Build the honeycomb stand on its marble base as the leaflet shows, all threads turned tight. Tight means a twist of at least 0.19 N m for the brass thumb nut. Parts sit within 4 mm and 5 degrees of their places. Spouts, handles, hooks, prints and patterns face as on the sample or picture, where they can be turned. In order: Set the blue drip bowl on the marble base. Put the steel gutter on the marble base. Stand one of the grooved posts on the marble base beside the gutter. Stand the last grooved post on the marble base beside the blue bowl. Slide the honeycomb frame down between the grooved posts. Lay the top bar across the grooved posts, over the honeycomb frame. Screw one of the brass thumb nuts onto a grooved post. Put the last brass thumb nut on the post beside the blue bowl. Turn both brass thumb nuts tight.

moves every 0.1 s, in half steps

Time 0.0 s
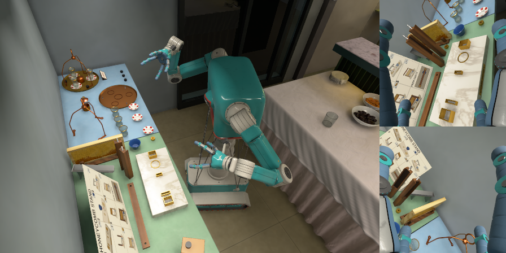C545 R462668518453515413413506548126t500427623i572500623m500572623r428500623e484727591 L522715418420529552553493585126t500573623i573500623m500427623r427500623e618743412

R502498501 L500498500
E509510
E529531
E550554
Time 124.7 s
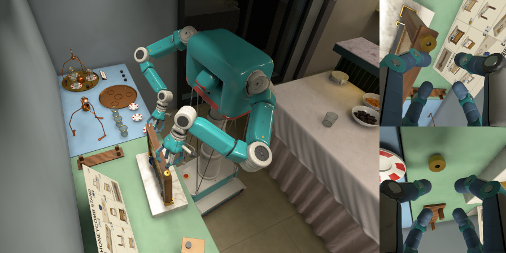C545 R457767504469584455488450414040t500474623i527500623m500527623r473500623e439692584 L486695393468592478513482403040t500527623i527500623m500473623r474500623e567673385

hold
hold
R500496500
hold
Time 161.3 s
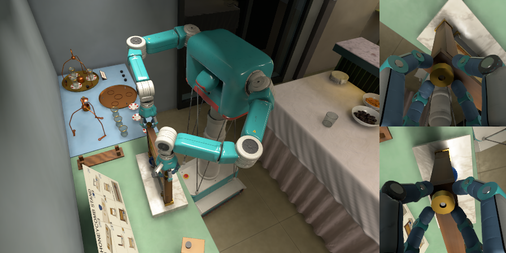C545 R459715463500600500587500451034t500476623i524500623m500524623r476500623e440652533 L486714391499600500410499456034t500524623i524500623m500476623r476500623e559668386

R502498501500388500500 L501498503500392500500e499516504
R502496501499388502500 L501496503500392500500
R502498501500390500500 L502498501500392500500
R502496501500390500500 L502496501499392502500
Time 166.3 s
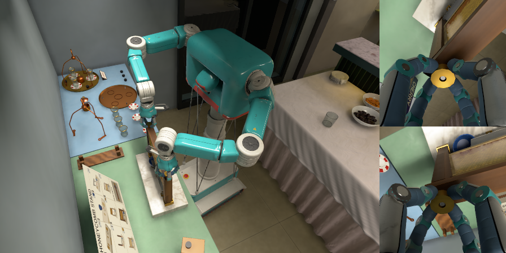C545 R459716463500600500433500426020t500483622i516500622m500516622r483500622e440652533 L486715391499600500473499596019t500517622i516500622m500484622r484500622e559664385

hold
R501496503500546500500e500494500 L501496503500546500500
R501496503500584500500 L501496503500584500500
R501494503500566500500 L502496504500566500500
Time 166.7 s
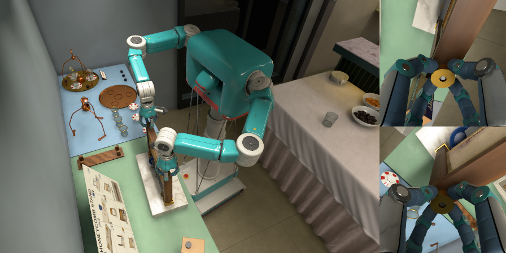C545 R459716463500600500411500454020t500483622i516500622m500516622r483500622e440651532 L486715391499600500508500600019t500517622i516500622m500484622r483500622e559664385

hold
hold
hold
R502494504499528502500 L502496504500518500500
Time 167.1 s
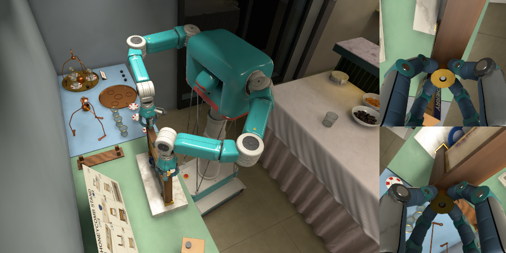C545 R459716463500600500408500460020t500483622i516500622m500516622r483500622e440651532 L486715391499600500514500599019t500517622i516500622m500484622r483500622e559664385

R502494504499550502500 L502496504500532500500
R501494503500538500500 L502496504500526500500
hold
R501494503500506500500
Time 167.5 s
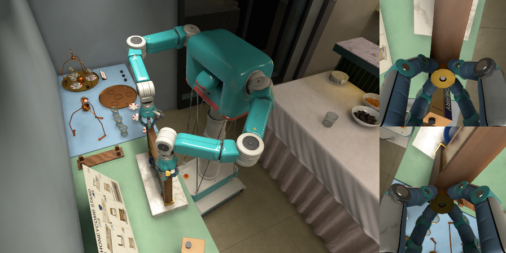C545 R459716463500600500402500480020t500483622i516500622m500516622r483500622e440651532 L486715391499600500527500596019t500517622i516500622m500484622r483500622e559663385

hold
hold
R502494504500522500500e500494500
R502494504498538499500
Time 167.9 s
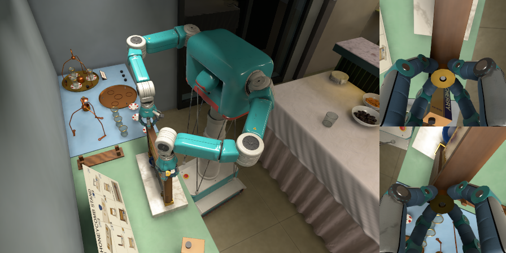C545 R459716463500600500401500490020t500483622i516500622m500516622r483500622e440651532 L486715391499600500526500596019t500517622i516500622m500484622r483500622e559663385

R501496503500530500500
R501494503500514500500
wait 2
Rt500515491i477500486m499477486r523500486 Lt500484491i477500486m500524486r524500486
Rt500501500i499500500m500499500r501500500 Lt500501500i499500500m500501500r501500500
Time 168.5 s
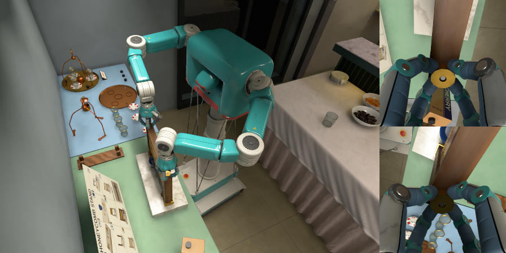C545 R459716463500600500400500498020t500483622i516500622m500516622r483500622e440651533 L486715391499600500526500596020t500517622i516500622m500484622r483500622e559663385

Rt500498500i501500500m500501500r499500500 Lt500501500i501500500m500499500r499500500
R501496503t500498500i502500500m500502500r498500500 Lt500502500i502500500m500498500r498500500
Rt500497499i502500499m500503499r497500499 Lt500503499i503500499m500498499r497500499
Rt500494500i507500500m500508500r493500500 Lt500508500i507500499m500493499r493500499
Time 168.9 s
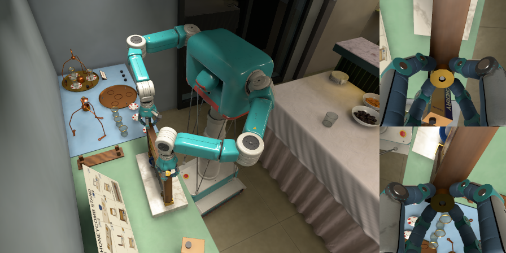C545 R459715463500600500400500499026t500479622i520500623m500519623r481500623e440650533 L486715391499600500528500596026t500519622i520500623m500480623r480500623e559663385

Rt500493501i508500500m500508500 Li508500500m500492499r492500500
Rt500496501r494500501 Lt500505501i506500501m500493500r494500501
Ri503500500 Lm500497501
Rt500499500
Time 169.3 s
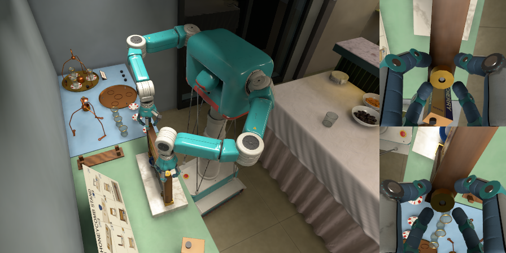C545 R459715463500600500400500500040t500473623i527500623m500526623r474500623e440650533 L486715392499600500528500596041t500527623i527500623m500473623r473500623e559663385

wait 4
R504498501
hold
R502498501
hold
hold
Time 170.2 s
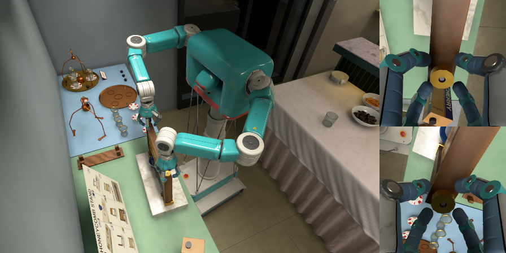C545 R459716463500600500400500499040t500473623i527500623m500527623r474500623e440651533 L486715392499600500528500596040t500527623i527500623m500473623r473500623e559663385

R502482501 L503482499
R502464504 L504464501499500502500
R507444514493500503500 L513444509497500505500
R514438529487500506500 L527436521492500512500
